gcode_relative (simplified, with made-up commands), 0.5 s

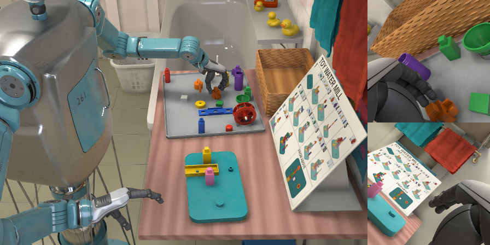R 310 -206 99, 60 30 -74, 66 34 67, 96, tips 15 -12 123, 21 106 124, 4 106 125. L 419 497 44, -1 0 -100, -76 -65 0, 33, tips 15 -23 124, 21 -71 126, 4 -71 125. Base. Camera 578 -925 930, -16 79 -59, 98 18 -4

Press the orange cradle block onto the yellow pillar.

T2 G91 G1 X-0.1 Y-0.5 Z-8.9 A0.0 B0.0 C0.0 S31.1
T2 M100 (thumb) 0.0 -2.5 0.0
T2 M100 (index) 0.0 3.9 0.0
T2 M100 (middle) 0.0 2.4 0.0
